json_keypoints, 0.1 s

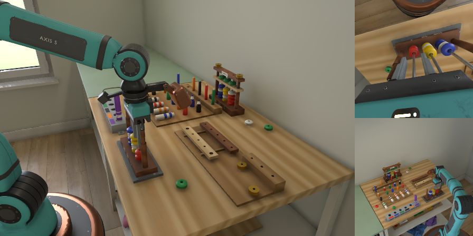R 406 -223 862, 0 0 -100, 19 98 0, 38. Base. Camera 135 -838 1258, 49 74 -45, 83 -56 -1
{"arm": {"points": [406.5, -223.4, 981.6, 400.7, -251.5, 861.6, 411.5, -194.7, 861.7]}, "base": [0.0, 0.0, 0.000]}

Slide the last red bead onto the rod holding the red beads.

{"arm": {"points": [406.7, -223.2, 985.3, 400.9, -251.3, 865.2, 411.8, -194.5, 865.3]}, "base": [-0.1, 0.2, 0.000]}
